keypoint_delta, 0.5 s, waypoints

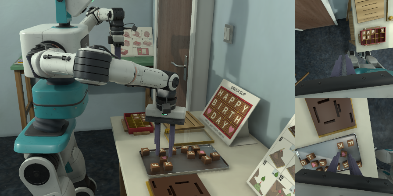R 66 515 918, 0 100 0, -98 0 20, 33. L -142 344 1454, 0 100 0, 20 0 -98, 14. Base. Camera 562, 0 33 95, 100 -2 0

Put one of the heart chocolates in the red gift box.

R500516501501500500501500500 L500500500500500501500500501 B500500500
